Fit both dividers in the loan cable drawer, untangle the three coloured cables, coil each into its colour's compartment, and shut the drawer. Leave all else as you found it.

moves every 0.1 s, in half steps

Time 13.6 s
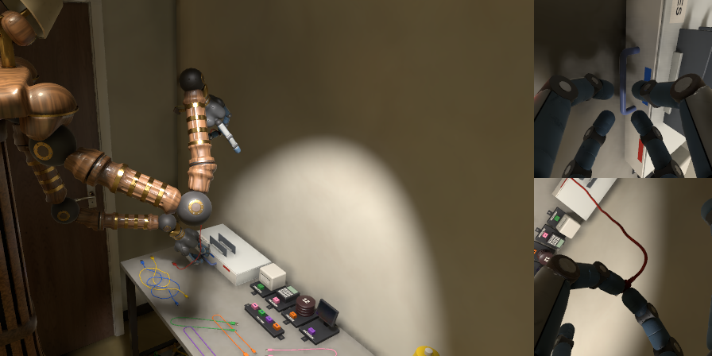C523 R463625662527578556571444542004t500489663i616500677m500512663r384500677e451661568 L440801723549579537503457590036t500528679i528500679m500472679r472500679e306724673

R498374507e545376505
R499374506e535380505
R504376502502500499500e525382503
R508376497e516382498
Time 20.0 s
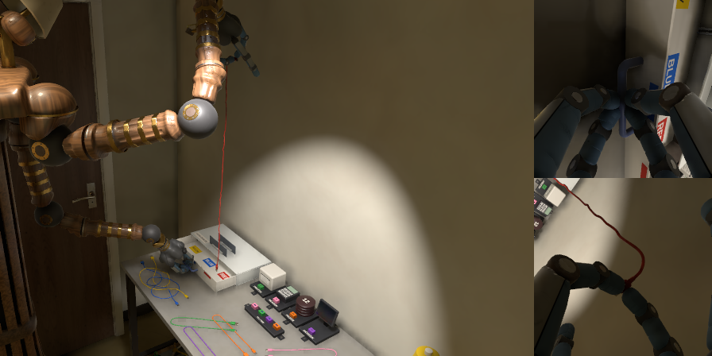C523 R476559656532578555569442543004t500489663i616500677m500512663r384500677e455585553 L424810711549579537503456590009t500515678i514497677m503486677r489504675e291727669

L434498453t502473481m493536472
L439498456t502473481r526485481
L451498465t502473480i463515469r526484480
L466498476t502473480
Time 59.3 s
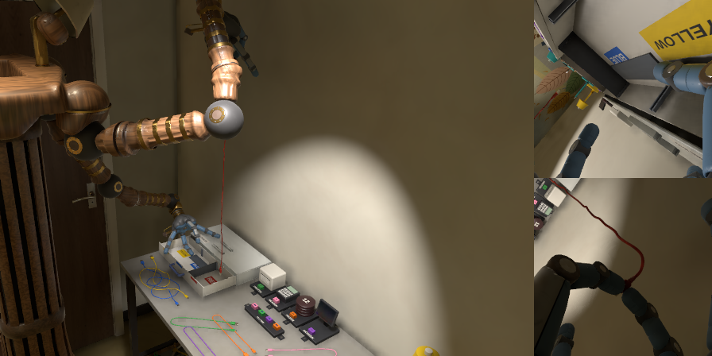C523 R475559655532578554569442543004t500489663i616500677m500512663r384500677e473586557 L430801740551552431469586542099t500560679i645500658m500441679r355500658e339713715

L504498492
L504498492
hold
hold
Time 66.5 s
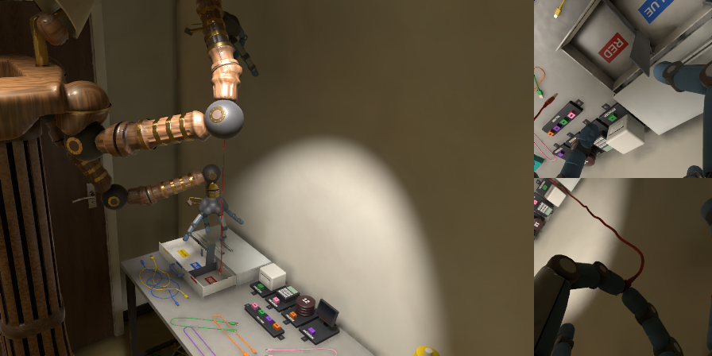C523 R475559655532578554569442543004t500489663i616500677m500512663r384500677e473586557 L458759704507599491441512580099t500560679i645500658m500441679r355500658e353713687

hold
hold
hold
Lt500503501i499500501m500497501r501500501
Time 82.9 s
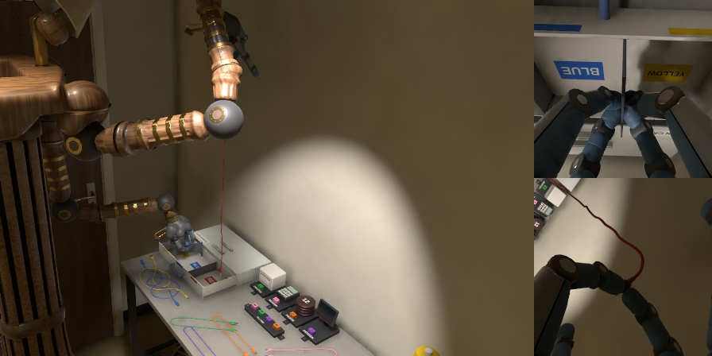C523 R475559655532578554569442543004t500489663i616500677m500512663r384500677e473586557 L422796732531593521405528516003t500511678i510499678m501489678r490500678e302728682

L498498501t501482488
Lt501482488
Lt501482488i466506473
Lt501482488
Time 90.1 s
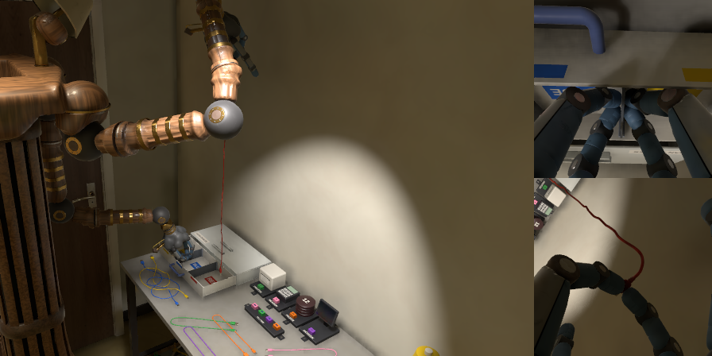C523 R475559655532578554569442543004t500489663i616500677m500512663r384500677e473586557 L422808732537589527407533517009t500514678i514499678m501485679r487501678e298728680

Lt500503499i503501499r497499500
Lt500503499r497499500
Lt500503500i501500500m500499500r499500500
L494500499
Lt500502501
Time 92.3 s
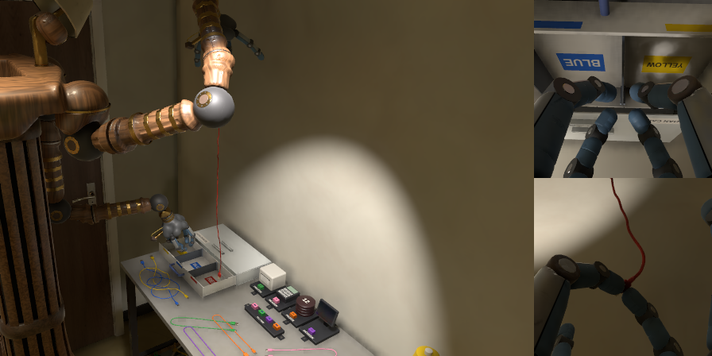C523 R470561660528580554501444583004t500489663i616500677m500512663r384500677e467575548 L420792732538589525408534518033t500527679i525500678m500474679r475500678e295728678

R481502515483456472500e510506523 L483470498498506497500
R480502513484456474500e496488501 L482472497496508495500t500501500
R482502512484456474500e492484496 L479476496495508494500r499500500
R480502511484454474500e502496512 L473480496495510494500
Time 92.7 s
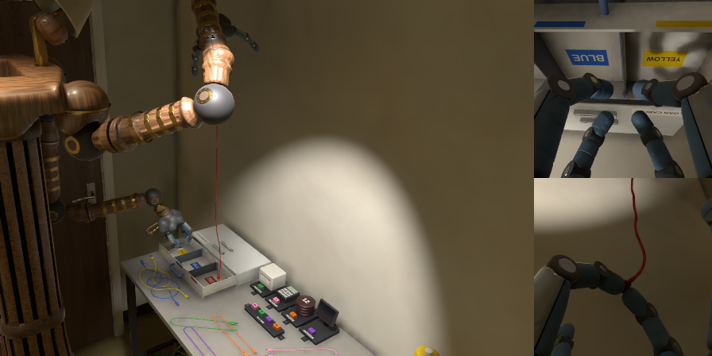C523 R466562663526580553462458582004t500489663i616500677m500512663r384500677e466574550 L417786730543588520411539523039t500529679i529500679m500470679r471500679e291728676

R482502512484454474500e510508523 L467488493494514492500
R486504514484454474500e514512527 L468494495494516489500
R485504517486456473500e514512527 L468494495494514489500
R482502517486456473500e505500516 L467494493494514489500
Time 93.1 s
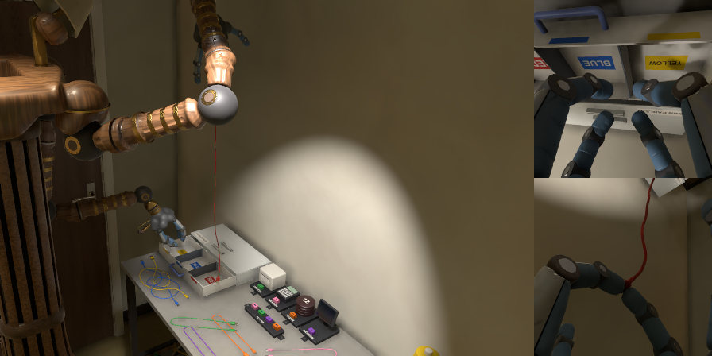C523 R464563666524581553428478566004t500489663i616500677m500512663r384500677e469576555 L410784728551585511417546531039t500529679i529500679m500470679r471500679e282727673

R482502512486454473500e493484498 L465494495494514489500
R482502509486454473500e496488501 L464494493496514488500
R482502509487454474500e505502519 L465492492496514488500
R483502514487454474500e512512528 L465494492496514488500
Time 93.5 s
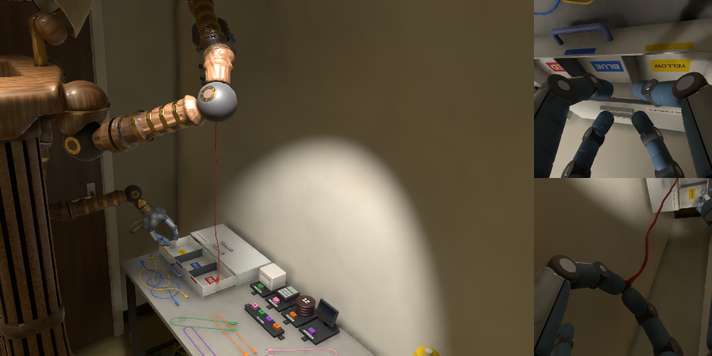C523 R460564668521582553407501536004t500489663i616500677m500512663r384500677e468574556 L403783726559581502425554538039t500529679i529500679m500470679r471500679e274725669

R485504517487454474500e512510531 L466494496496514488500
R485504517487454474500e510508528 L466494496496514488500
R484504515487454474500e498492507 L467494493496514488500
R482502512489454473500e493484498 L465494492496514488500
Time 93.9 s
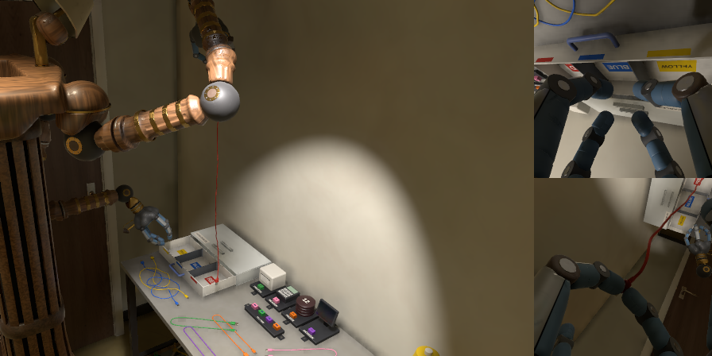C523 R458565672519583552403523500004t500489663i616500677m500512663r384500677e470574561 L396781725566575493434561544039t500529679i529500679m500470679r471500679e268723666

R479500509489454473500e500496510 L463494492496514485500
R480502511490454475500e508508527 L465494492496512485500
R486504514490454475500e512514531 L467494493497512487500
R487504516490452475500e510510528 L468494495497512487500
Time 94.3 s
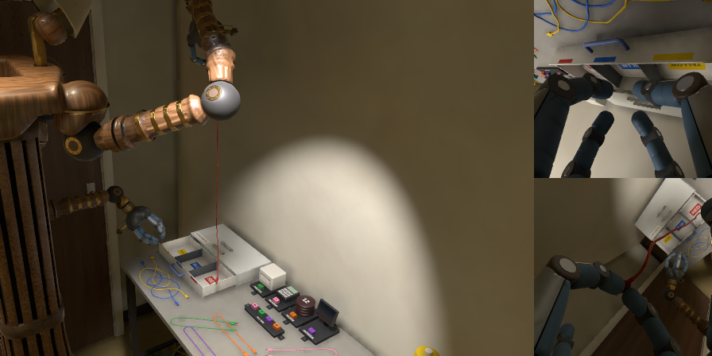C523 R455566674517584552416540463004t500489663i616500677m500512663r384500677e471575564 L389780722572568485446569549039t500529679i529500679m500470679r471500679e261721664

R486504514489452473500e498490507 L468496495496512485500
R484502512490454475500e493484498 L468494492498512484500
R482500509491456476500e500496510 L467494491499512486500
R483502508493458478500e507510522 L468496492497512487500
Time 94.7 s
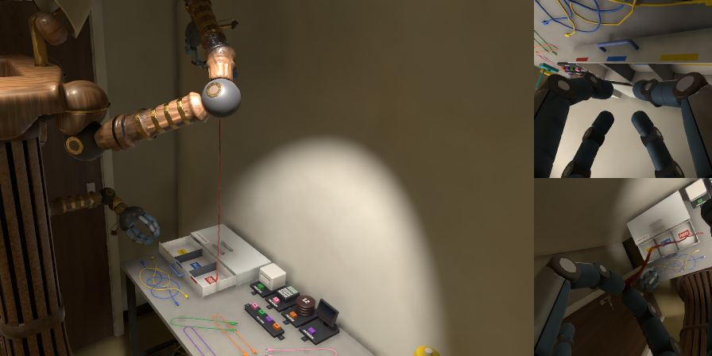C523 R452567677515584551444550434004t500489663i616500677m500512663r384500677e470573566 L383778720577559477458575552039t500529679i529500679m500470679r471500679e257719663

R485502510494462479500e508512527 L474496493498510488500
R489504512493466482500e507510525 L476496496498508488500
R492502509495470484500e505506519 L476496496498508488500
R489502506494474487500 L478496495498506491500
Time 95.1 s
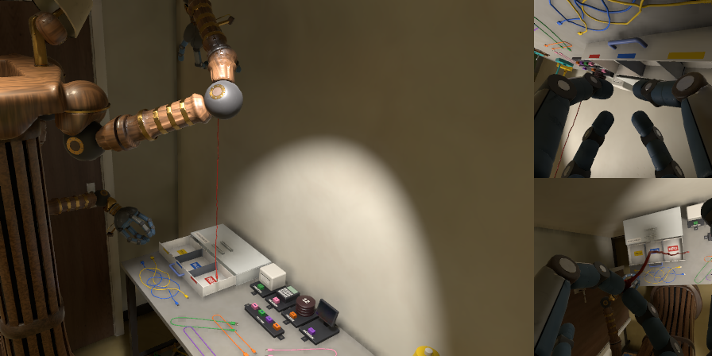C523 R451568679513585551470553420004t500489663i616500677m500512663r384500677e472576571 L378778719580552472468578553039t500529679i529500679m500470679r471500679e254718662

R488500504494478487500 L481496495498506491500
R490504503497482490500 L483496495499504493500
R491508502498484491500 L486498496499504493500
R496514501499490496500 L488498497
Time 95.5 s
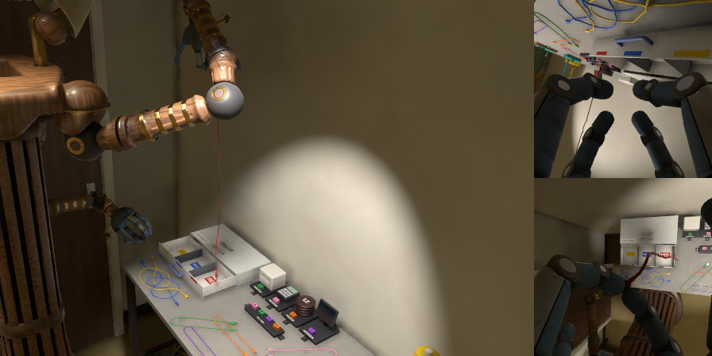C523 R449569680513585551485552416004t500489663i616500677m500512663r384500677e473577574 L375777718582547469474580554039t500529679i529500679m500470679r471500679e253717662

R497518500 L489498499499502496500
R497514500500500500500 L493498498499502496500
hold
hold
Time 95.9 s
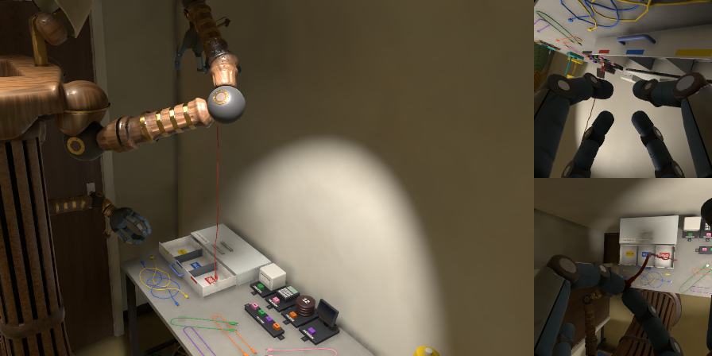C523 R449572680512585551486552416004t500489663i616500677m500512663r384500677e474580574 L374777718583546468476581554039t500529679i529500679m500470679r471500679e253717662

hold
hold
R494498499
R493496498 L499500498
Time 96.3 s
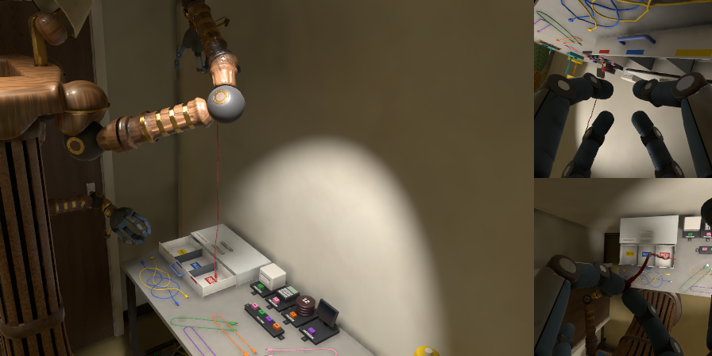C523 R449572680512585551486552416004t500489663i616500677m500512663r384500677e473580574 L374777718583546468476581554039t500529679i529500679m500470679r471500679e253717662

hold
hold
hold
hold
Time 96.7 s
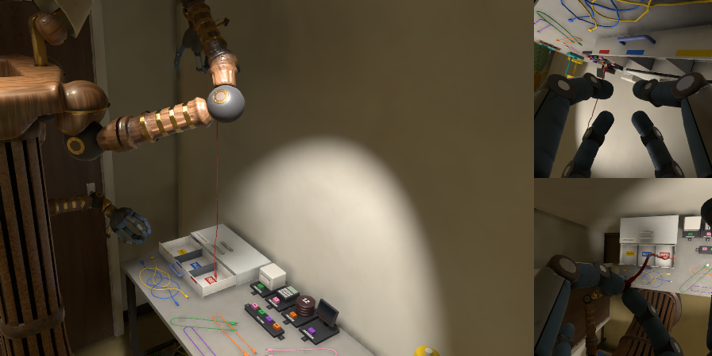C523 R449572680512585551486552416004t500489663i616500677m500512663r384500677e473579574 L374777718583546468476581554039t500529679i529500679m500470679r471500679e253717662

hold
hold
hold
hold
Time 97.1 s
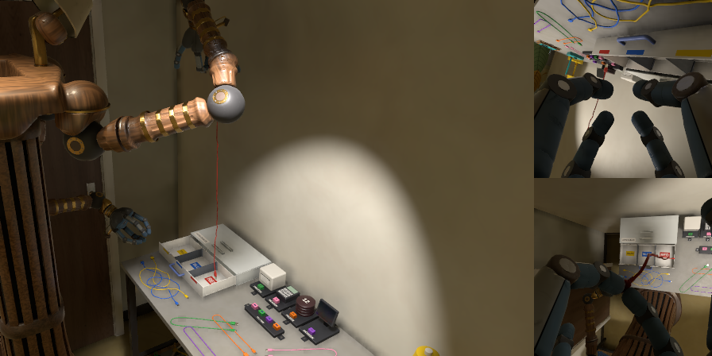C523 R449572680512585551486552416004t500489663i616500677m500512663r384500677e473579574 L374777718583546468476581554039t500529679i529500679m500470679r471500679e253717662

hold
hold
hold
hold
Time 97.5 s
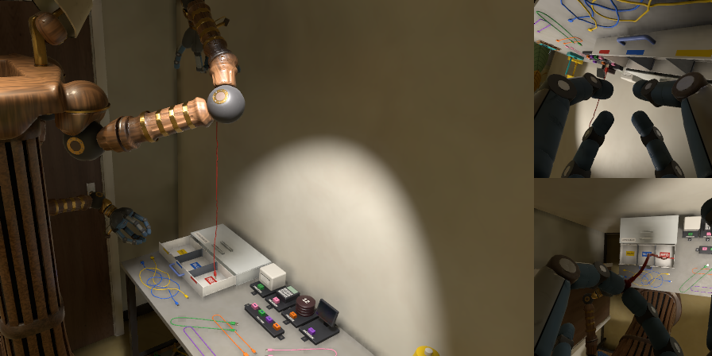C523 R449572680512585551486552416004t500489663i616500677m500512663r384500677e473579574 L374777718583546468476581554039t500529679i529500679m500470679r471500679e253717662

hold
hold
hold
hold
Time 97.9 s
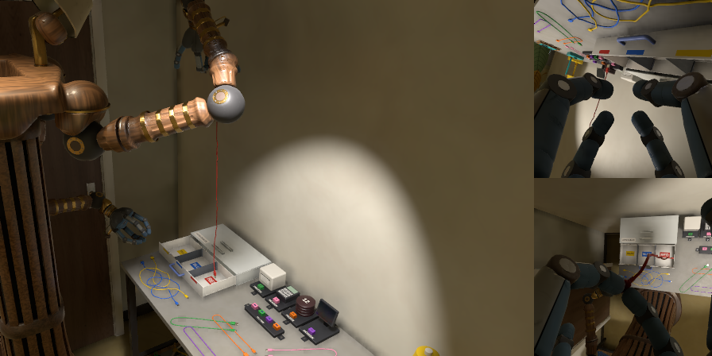C523 R449572680512585551486552416004t500489663i616500677m500512663r384500677e473579574 L374777718583546468476581554039t500529679i529500679m500470679r471500679e253717662

hold
hold
hold
hold
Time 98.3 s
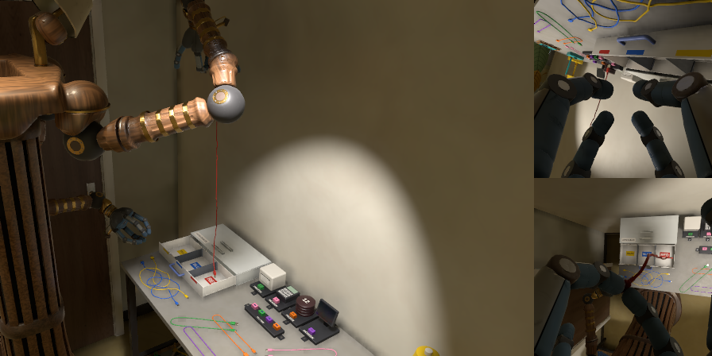C523 R449572680512585551486552416004t500489663i616500677m500512663r384500677e473579574 L374777718583546468476581554039t500529679i529500679m500470679r471500679e253717662

hold
hold
hold
hold
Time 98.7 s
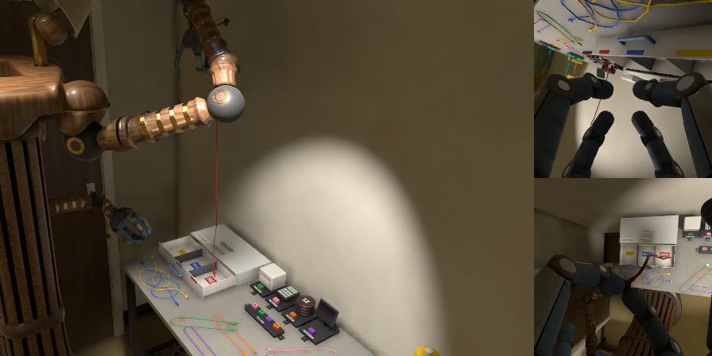C523 R449572680512585551486552416004t500489663i616500677m500512663r384500677e473579574 L374777718583546468476581554039t500529679i529500679m500470679r471500679e253717662

hold
hold
hold
hold
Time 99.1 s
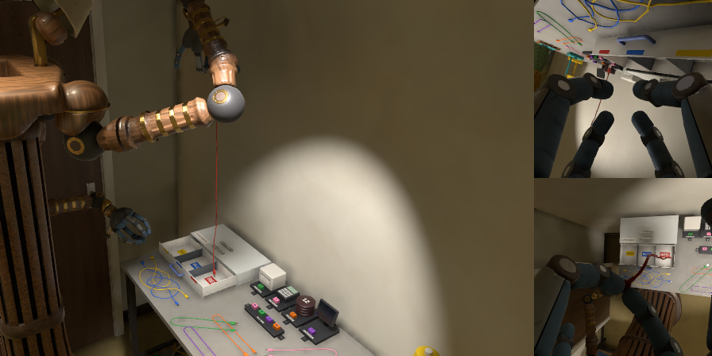C523 R449572680512585551486552416004t500489663i616500677m500512663r384500677e473579574 L374777718583546468476581554039t500529679i529500679m500470679r471500679e253717662

hold
hold
hold
hold
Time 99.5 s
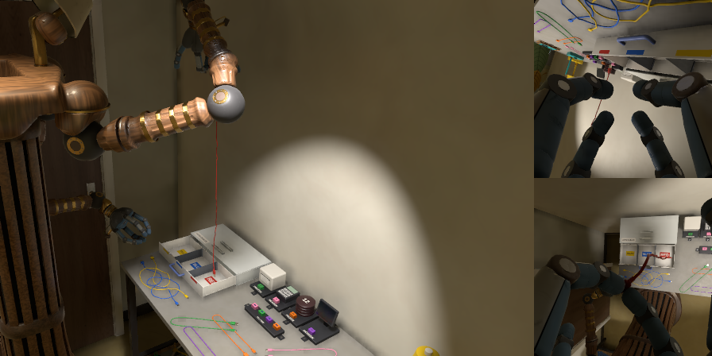C523 R449572680512585551486552416004t500489663i616500677m500512663r384500677e473579574 L374777718583546468476581554039t500529679i529500679m500470679r471500679e253717662

hold
hold
hold
hold
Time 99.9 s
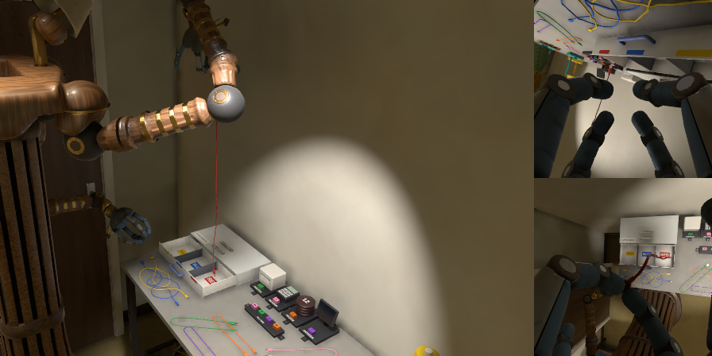C523 R449572680512585551486552416004t500489663i616500677m500512663r384500677e473579574 L374777718583546468476581554039t500529679i529500679m500470679r471500679e253717662

R487508500
R480518503
R477526506e502506499
R478530505
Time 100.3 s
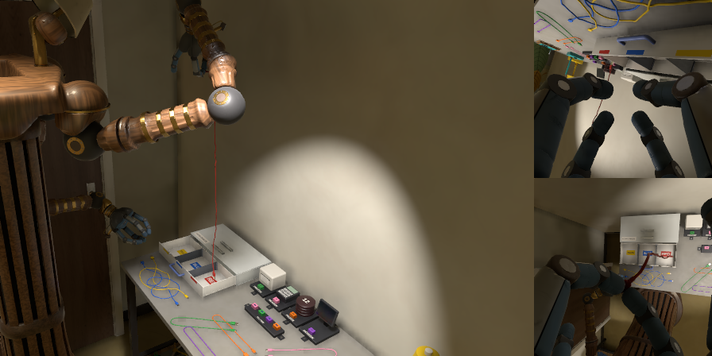C523 R445577681513585551486552416004t500489663i616500677m500512663r384500677e474580573 L374777718583546468476581554039t500529679i529500679m500470679r471500679e253717662

R478532502
R478534502
R486532501
R493528501
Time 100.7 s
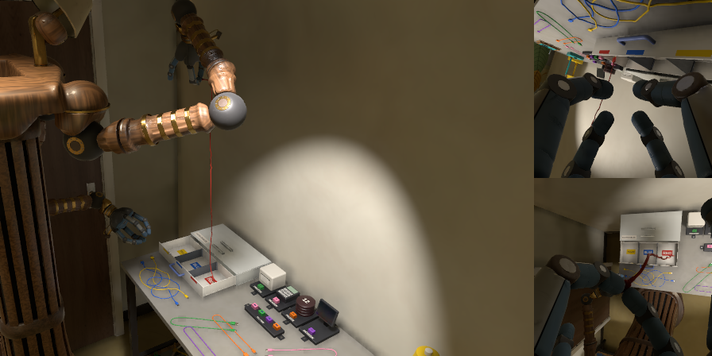C523 R442584682513585551486552416004t500489663i616500677m500512663r384500677e475584573 L374777718583546468476581554039t500529679i529500679m500470679r471500679e253717662

R497526500
R492522499
R466522499e500500500
R440526502
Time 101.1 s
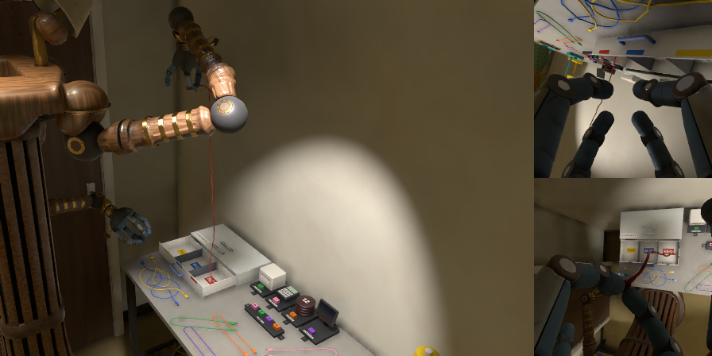C523 R438590682512585551485552416004t500489663i616500677m500512663r384500677e476587573 L374777718583546468476581554039t500529679i529500679m500470679r471500679e253717662

R432528514
R436528528500502500500
R449528538500502503500e500490541
R464528544500502503500e500492541
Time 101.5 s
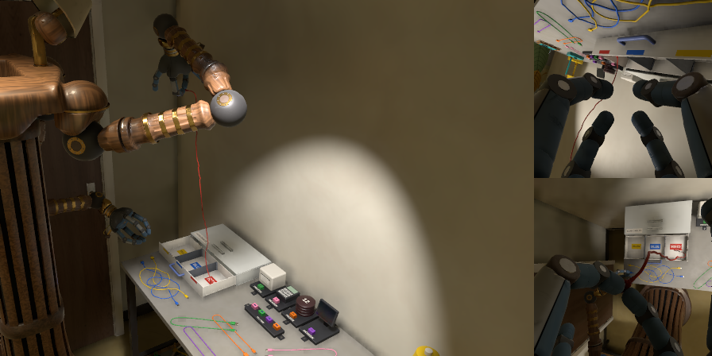C523 R426597689513585550484552416004t500489663i616500677m500512663r384500677e475584581 L374777718583546468476581554039t500529679i529500679m500470679r471500679e253717662

R477528544501502502500e500498541
R484528544501502502500e500502538
R490528539501502502500
R493528536502504503500
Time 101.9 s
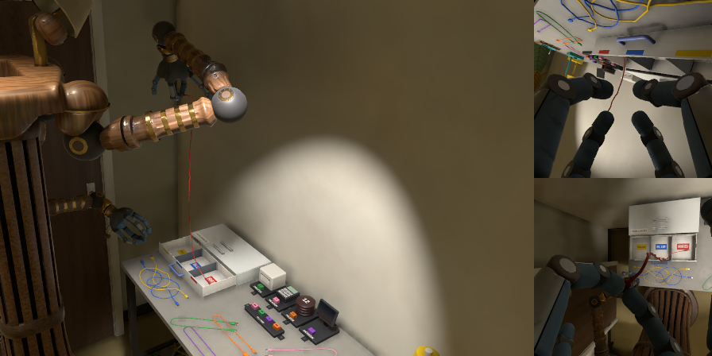C523 R423603699513585550481552417004t500489663i616500677m500512663r384500677e475584589 L374777718583546468476581554039t500529679i529500679m500470679r471500679e253717662

R495528535501504504500
R495528532500504503500
R495528532500504503500
R493528533500504503500
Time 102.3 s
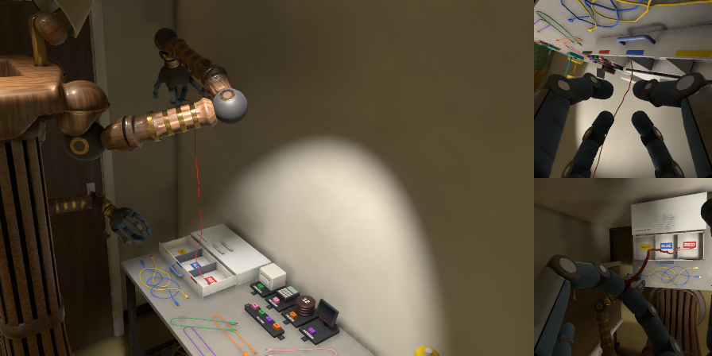C523 R422610707512586549477551417004t500489663i616500677m500512663r384500677e475586596 L374777718583546468476581554039t500529679i529500679m500470679r471500679e253717662

R497528535500506503500
R502528537500506503500e498508527
R511526540501506504500e499510521
R521526542501506504500
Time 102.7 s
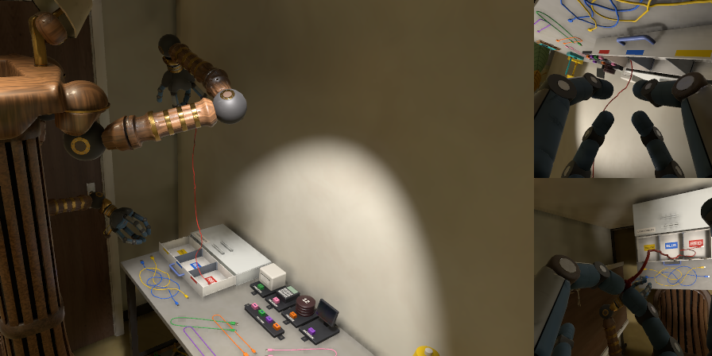C523 R424617716511587548471549418004t500489663i616500677m500512663r384500677e475588603 L374777718583546468476581554039t500529679i529500679m500470679r471500679e253717662

R538528544501508504500
R552528546501508504500
R566528544501508504500
R580528539501510504500e505530503
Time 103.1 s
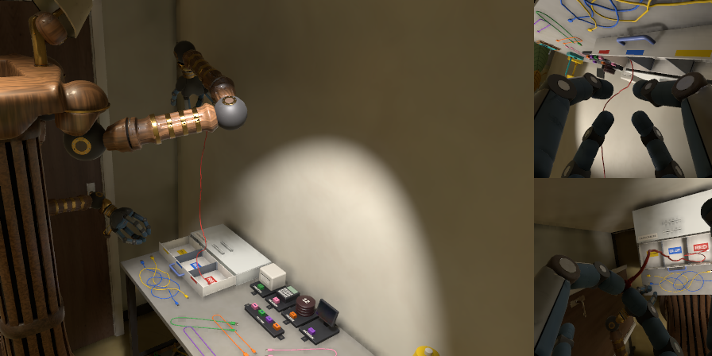C523 R437624727511588547464547419004t500489663i616500677m500512663r384500677e475594607 L374777718583546468476581554039t500529679i529500679m500470679r471500679e253717662

R588526527501512504500e507526492
R594526515502512503500e508526484
R598526501504510505500e510534474
R600528487502510506500e511538468
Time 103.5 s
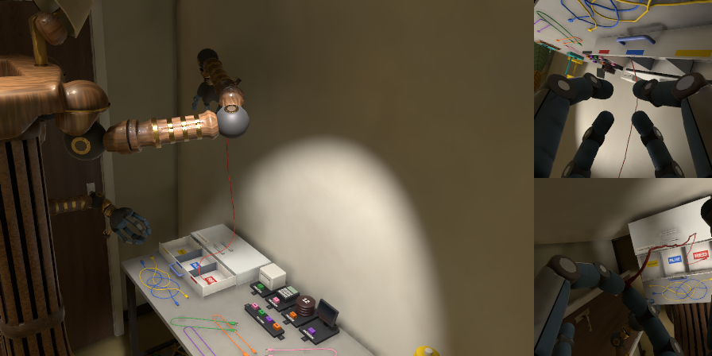C523 R458630731511588546456546423004t500489663i616500677m500512663r384500677e477601604 L374777718583546468476581554039t500529679i529500679m500470679r471500679e252717662

R598526473501512504500e510534461
R593528462501512504500e509530457
R585528450501512504500e508526445
R578528438501512504500
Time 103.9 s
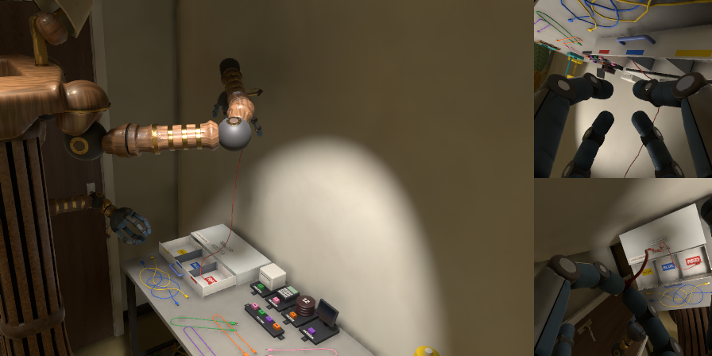C523 R479637722511588545447544427004t500489663i616500677m500512663r384500677e479607593 L374777718583546468476581554039t500529679i529500679m500470679r471500679e253717662

R571526425499512506500
R562526417499512506500e501528425
R549528407499512506500e498528417 Le501498507
R536526407499512506500e493532421
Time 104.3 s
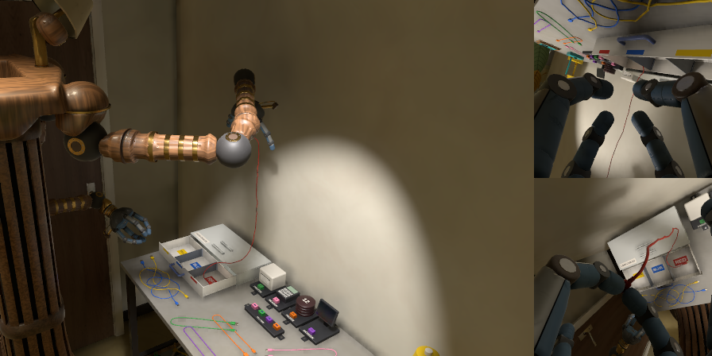C523 R493643703511589544439541433004t500489663i616500677m500512663r384500677e480614576 L374776718583546468476581554039t500529679i529500679m500470679r471500679e252718662

R518514442e495516453
R502504480
hold
hold
